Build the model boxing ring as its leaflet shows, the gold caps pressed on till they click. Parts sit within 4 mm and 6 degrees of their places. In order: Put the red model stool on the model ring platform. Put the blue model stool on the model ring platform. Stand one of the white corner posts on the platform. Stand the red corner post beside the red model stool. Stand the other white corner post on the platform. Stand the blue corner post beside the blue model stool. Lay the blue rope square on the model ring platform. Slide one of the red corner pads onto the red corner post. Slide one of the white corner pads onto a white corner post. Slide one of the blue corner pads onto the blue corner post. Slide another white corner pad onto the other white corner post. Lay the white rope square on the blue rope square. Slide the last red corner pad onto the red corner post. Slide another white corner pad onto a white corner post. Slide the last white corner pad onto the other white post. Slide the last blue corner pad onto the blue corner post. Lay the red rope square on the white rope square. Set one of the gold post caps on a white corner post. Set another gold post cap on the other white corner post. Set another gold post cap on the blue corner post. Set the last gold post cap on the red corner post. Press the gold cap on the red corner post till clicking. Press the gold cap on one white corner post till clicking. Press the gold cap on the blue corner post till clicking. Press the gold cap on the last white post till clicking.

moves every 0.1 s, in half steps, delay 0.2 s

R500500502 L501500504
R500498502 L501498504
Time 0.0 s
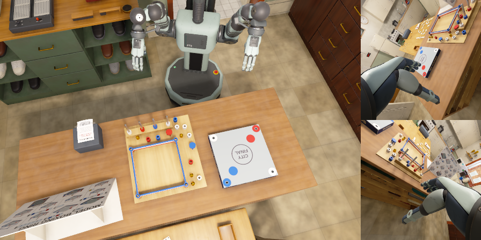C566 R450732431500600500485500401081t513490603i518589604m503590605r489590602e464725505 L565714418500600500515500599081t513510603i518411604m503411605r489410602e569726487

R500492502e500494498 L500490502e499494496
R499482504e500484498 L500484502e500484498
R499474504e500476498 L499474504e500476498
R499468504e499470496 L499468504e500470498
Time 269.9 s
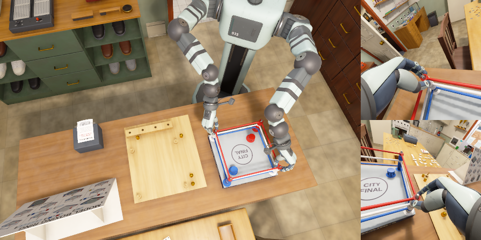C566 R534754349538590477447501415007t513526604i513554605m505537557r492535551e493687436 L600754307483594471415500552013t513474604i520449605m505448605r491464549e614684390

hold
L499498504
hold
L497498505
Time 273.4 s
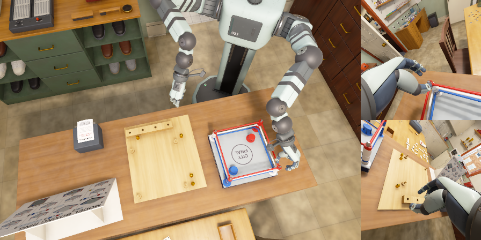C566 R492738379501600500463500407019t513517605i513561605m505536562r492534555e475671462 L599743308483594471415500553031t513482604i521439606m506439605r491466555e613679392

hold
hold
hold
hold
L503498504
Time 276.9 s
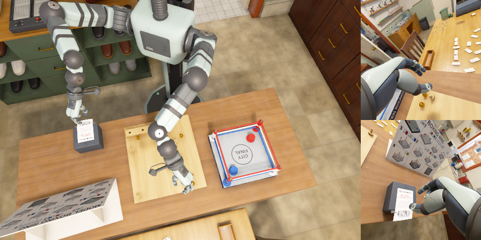C566 R387738358501600500462500407019t513517605i513561605m505536562r492534555e371670441 L495743285482594471415500553031t513482604i521439606m506439605r491466555e510679370

hold
hold
hold
hold
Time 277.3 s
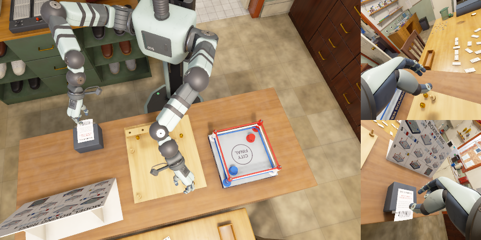C566 R388738358501600500462500407019t513517605i513561605m505536562r492534555e371671441 L495743285482594472415500553031t513482604i521439606m506439605r491466555e510679370

hold
hold
L509508504502498500500
L518518509504494497500
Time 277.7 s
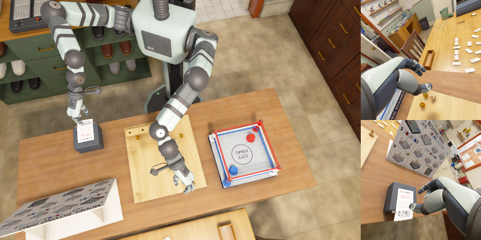C566 R388738358500600500462500407019t513517605i513561605m505536562r492534555e371671441 L495743285482594471415500553031t513482604i520439606m506439605r491466555e510679370

L532534516509488494500
L539546523513482491500
L540554527519476490500
L535556532520472490500e448562492
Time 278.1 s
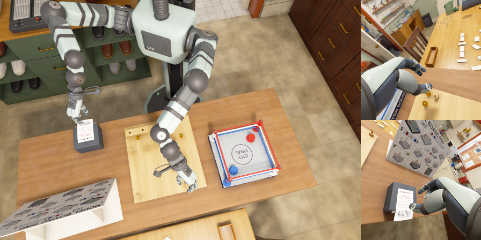C566 R388738358500600500462500407019t513517605i513561605m505536562r492534555e371671441 L501750288488596476411500546031t513482604i521439606m506439605r491466555e509683368

L524556538523470492500e436570498
L516554544523470492500e436574504
L509552547521474494500e446566506
L505550548518478497500e467550506
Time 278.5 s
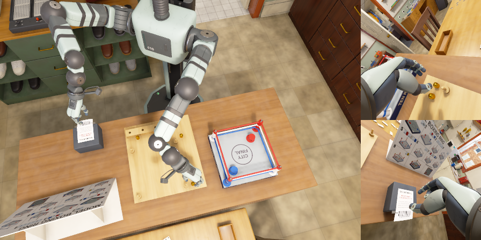C566 R388738358500600500462500407019t513517605i513561605m505536562r492534555e371671441 L506760294496599488404500529031t513482604i520439606m506439605r491466555e501692367

L504540542512484498500e478532504
L502526532508490499500e487514505
L501510518e494504503
L504502509e498506500
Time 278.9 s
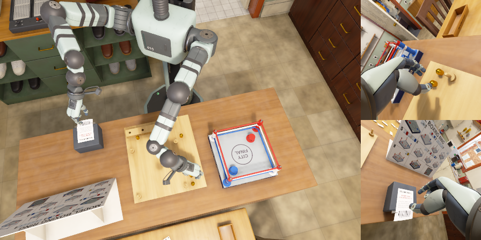C566 R388738358500600500462500407019t513517605i513561605m505536562r492534555e371671441 L506771302500600500401500515031t513482604i520439606m506439605r491466555e493701368

Le500508500
hold
L503500506
L503506506
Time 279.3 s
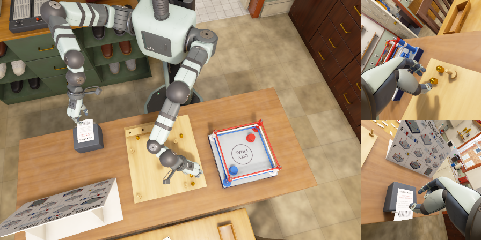C566 R388738358501600500462500407019t513517605i513561605m505536562r492534555e371671441 L506771303500600500401500514031t513482604i520439606m506439605r491466555e493701368

L505516507498500500500
L505534507
L503544506
L503538504
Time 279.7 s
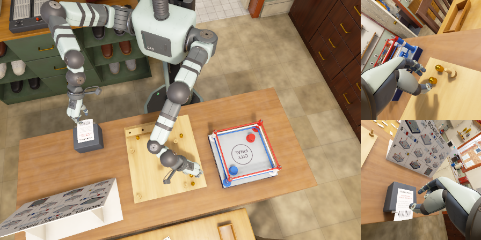C566 R388738358501600500462500407019t513517605i513561605m505536562r492534555e371671441 L507774304500600500401500514031t513482604i520439606m506439605r491466555e494701368

L503524504
L503512504
hold
hold
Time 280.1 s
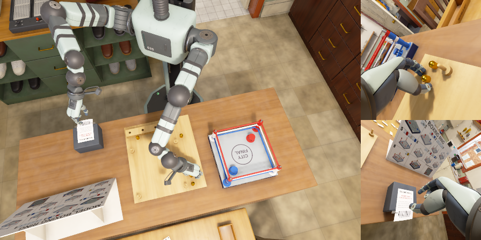C566 R388738358501600500462500407019t513517605i513561605m505536562r492534555e371671441 L507781303500600500401500514031t513482604i520439606m506439605r491466555e494706368

L501498506
Lt500499500i499503499m500502500
L501496504t500496500i499506499m500505500
L501496504t500492500i500510500m500508500
Lt500490500i500510500m500510500
Lt500498500i500501500m500501500
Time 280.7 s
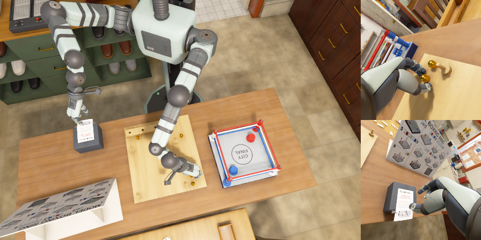C566 R388738358501600500462500407019t513517605i513561605m505536562r492534555e371671441 L506781303500600500401500514026t513480604i520443605m506442605r491466555e493706368

L503498506t500495499i499501499m500503499r500500499
Lt501492497i499503498m499503498r501500497
Lt501493498i500504499
hold
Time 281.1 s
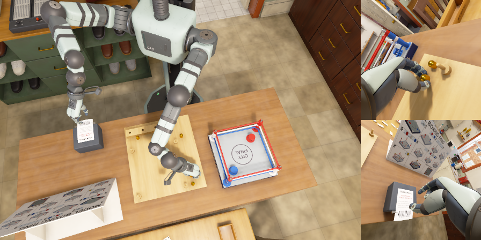C566 R388738358501600500462500407019t513517605i513561605m505536562r492534555e371671441 L506781304500600500401500515015t513474604i520447605m506447605r491466555e494706368

Lr500500498
L503496504r500500498
L503486504t500495499i499503499m500503499r500500498
L505472505r500500498
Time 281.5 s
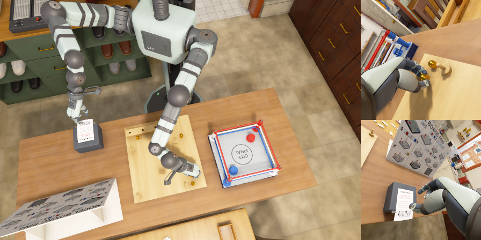C566 R388738358501600500462500407019t513517605i513561605m505536562r492534555e371671441 L506781304500600500401500515011t513472603i520448605m505449604r492466552e494706368

L520452506r500500498
L538434507t500494498r500500498
L554420506i499503499r500499498
L566412506i499504499e540422507
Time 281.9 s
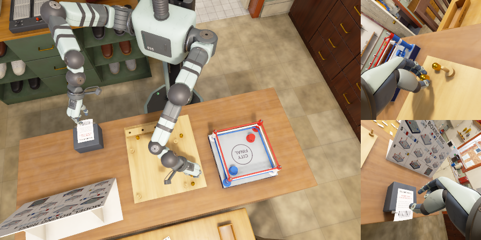C566 R388738358501600500462500407019t513517605i513561605m505536562r492534555e371671441 L509774304500600499401500515011t513472604i520449605m505449604r492466549e497697367

L572412507m501503499
L574414506t500494498r499499499
L583426507t500493498
L593438507
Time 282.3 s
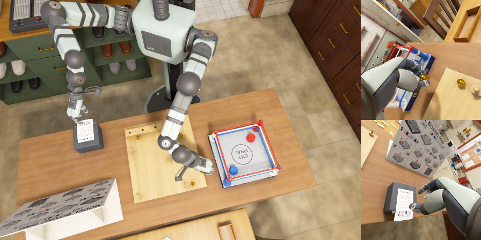C566 R388738358501600500462500407019t513517605i513561605m505536562r492534555e371671441 L520758304500600499401500515011t513472603i520449605m505449604r492465548e504684369

L603458507r500499500
L609470506
L611478505t501492498m500504499
L611480505
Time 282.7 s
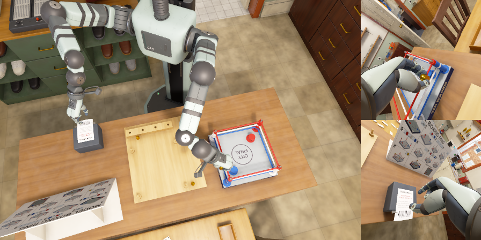C566 R388738358501600500462500407019t513517605i513561605m505536562r492534555e371671441 L539745305500600499401500515011t512472603i520449605m506449604r491464547e517673372

L611482507
L611482507
L609480506
L609482506
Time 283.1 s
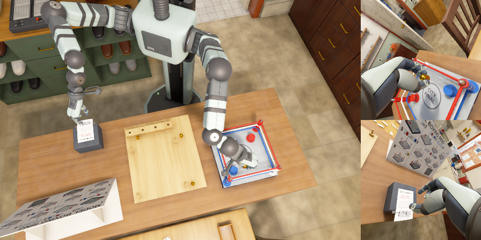C566 R388738358500600500462500407019t513517605i513561605m505536562r492534555e371671441 L566741306500600500401500514011t512472603i520449605m506449605r491464547e533671374

L603484507
L593492507500500498500
L576510506
L560526505
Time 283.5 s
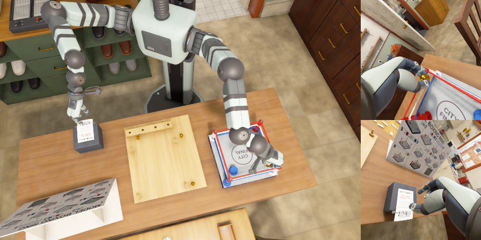C566 R388738358500600500462500407019t513517605i513561605m505536562r492534555e371671441 L586738306500600500401500515011t512472603i520449605m506449605r491464547e540673374

L540530505
L523524506
L507512505
hold
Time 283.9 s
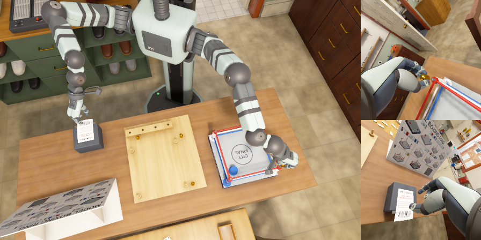C566 R388738358500600500462500407019t513517605i513561605m505536562r492534555e371671441 L599742307500600500401500515011t512472603i520449605m506449605r491464547e546679373

hold
hold
hold
hold
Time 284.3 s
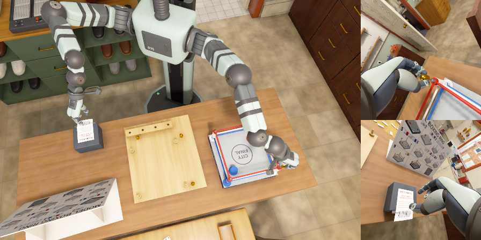C566 R388738358500600500462500407019t513517605i513561605m505536562r492534555e371671441 L600744307500600499401501515011t512472603i520449605m506449605r491464547e547680373

hold
L496498503
hold
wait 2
L497504505495500497500
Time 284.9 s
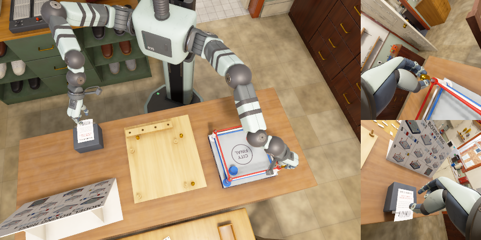C566 R388738358500600500462500407019t513517605i513561605m505536562r492534555e371671441 L600744307500600499401501515011t512472603i520449605m506449605r491464547e547680373

L493512505493500495500
L493516505
L497514505
L499518504500500498500
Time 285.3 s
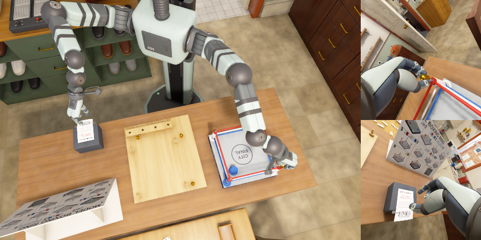C566 R388738358500600500462500407019t513517605i513561605m505536562r492534555e371671441 L599746307503600497401503515011t512472603i520449605m506449605r491464547e548679374

L500518502
hold
L499502504
hold
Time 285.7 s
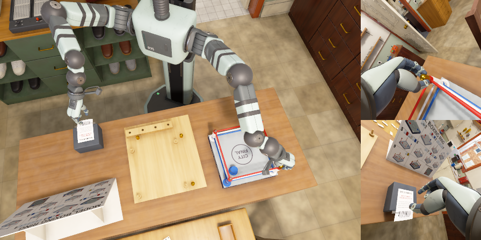C566 R388738358500600500462500407019t513517605i513561605m505536562r492534555e371671441 L599750307503600497401504514011t512472603i520449605m506449605r491464547e548680373

hold
Lt501495499
L498500502t500498500i500501500m500501500
Lt500501500i500499500m500499500
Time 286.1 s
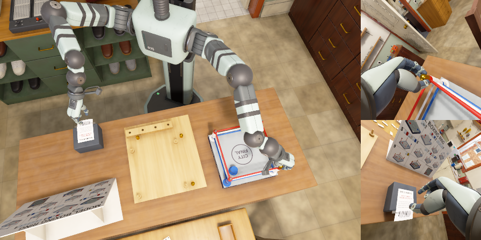C566 R388738358500600500462500407019t513517605i513561605m505536562r492534555e371671441 L599750307503600496401504515011t512472603i520449605m506449605r491464547e548680373

hold
L499498504i500499500m500499500
Lt500501500i500499500m500499500
L501496504t500503500i500497500m500496500
L499492504t500508500i500492500m500491500r500501502
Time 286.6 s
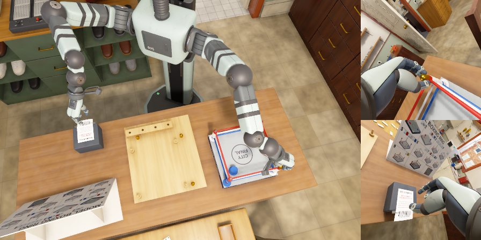C566 R388738358500600500462500407019t513517605i513561605m505536562r492534555e371671441 L599750307503600497401504515014t512473604i520447605m506448605r491464547e548680373

L498484502i500492500m500491500r500501504
L496472503i500495500m500494500r500501504
L491452508m500498500r500501505
L480440512t500502500r500501504
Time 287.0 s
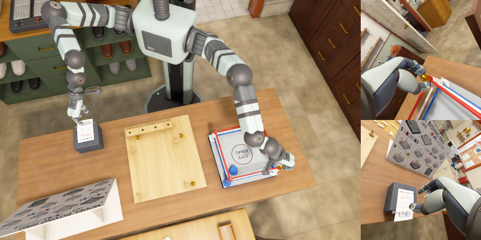C566 R388738358500600500462500407019t513517605i513561605m505536562r492534555e371671441 L599749307503600497401504515026t512479604i520441605m506440605r491464549e548680373

L463444519r500501504
L446458527
L429480534
L416500540502500502500
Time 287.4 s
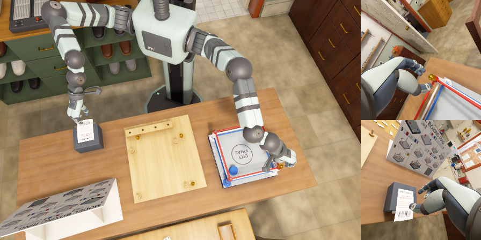C566 R388738358500600500462500407019t513517605i513561605m505536562r492534555e371671441 L596739309503600496401504514031t512482604i520439605m506438605r491466554e546673376

L407510544
L401514545
L399516546500500502500
L397514548
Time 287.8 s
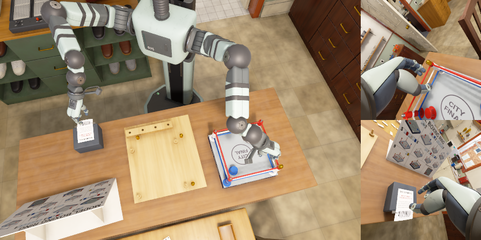C566 R388738358500600500462500407019t513517605i513561605m505536562r492534555e371671441 L579738316503600497401503515031t512482604i520439605m506438605r491466555e543663382

L399514548
L399514548502500502500
L399516546
L399516546e445488500
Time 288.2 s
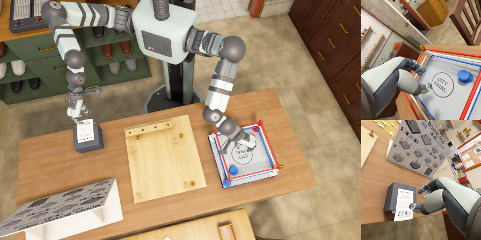C566 R388738358500600500462500407019t513517605i513561605m505536562r492534555e371671441 L558742325503600497401503515031t512482604i520439605m506438605r491466555e537658385

L399516548503500504500e442490503
L401516547
L403522545
L407530544
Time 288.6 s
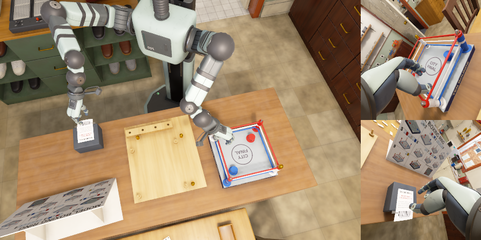C566 R388738358500600500462500407019t513517605i513561605m505536562r492534555e371671441 L534746336501600499401501515031t512482604i520439605m506438605r491466555e524655386

L412544541
L418556538500500502500
L422564537
L424566537502500502500
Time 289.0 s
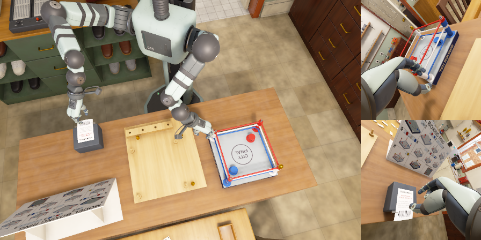C566 R388738358500600500462500407019t513517605i513561605m505536562r492534555e371671441 L514753344501600499401502515031t512482604i520439605m506438605r491466555e512659383

L431562533
L440554528
L457538520
L474524515
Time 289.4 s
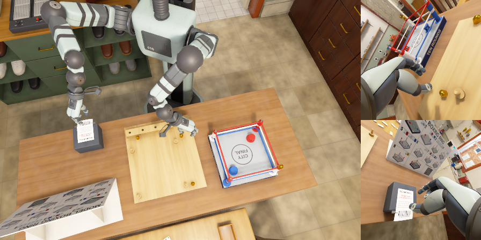C566 R388738358500600500462500407019t513517605i513561605m505536562r492534555e371671441 L500765350501600500401501515031t512482604i520439605m506438605r491466555e502666380

L489510508
hold
L504498501500500502500
hold
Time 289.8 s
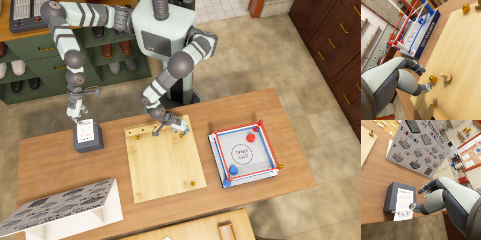C566 R388738358501600500462500407019t513517605i513561605m505536562r492534555e371671441 L493771353501600500401501515031t512482604i520439605m506438605r491466555e496670379

hold
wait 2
L502500500
L504500499
L504500499
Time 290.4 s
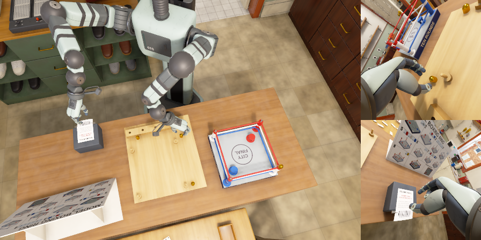C566 R388738358501600500462500407019t513517605i513561605m505536562r492534555e371671441 L494771353500600500401500515031t512482604i520439605m506438605r491466555e497670379

hold
hold
hold
L507510503
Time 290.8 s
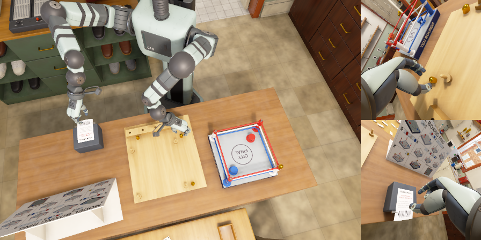C566 R388738358501600500462500407019t513517605i513561605m505536562r492534555e371671441 L494771353500600500401500515031t512482604i520439605m506438605r491466555e497670378

L511522504
L509524504
L505518503
L502522502
L502528502
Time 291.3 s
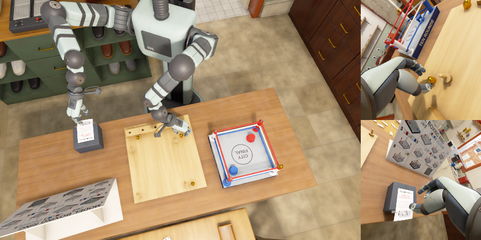C566 R388738358501600500462500407019t513517605i513561605m505536562r492534555e371671441 L495775353500600500401500515031t512482604i520439605m506438605r491466555e497672377

L502524502
L502516502
L500508502498500500500
hold
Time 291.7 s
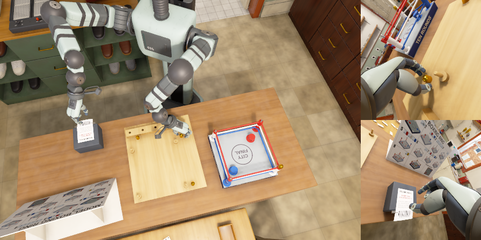C566 R388738358501600500462500407019t513517605i513561605m505536562r492534555e371671441 L495780353500600500401500515031t512482604i520439605m506438605r491466555e496677375

hold
hold
L502496500t500498500i500502500m500503500
L500496500t500494500i500506500m500506500
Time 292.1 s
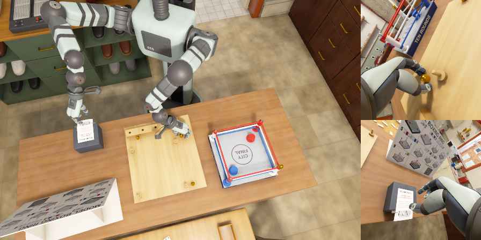C566 R388738358501600500462500407019t513517605i513561605m505536562r492534555e371671441 L495781353500600499401500515031t512482604i520439605m506438605r491466555e495677375

L500496500t500491500i500509500m500509500
Lt500490500i500511500m500511500
Lt500492501i500504500m500505500
Lt500499501i500504500m500505500
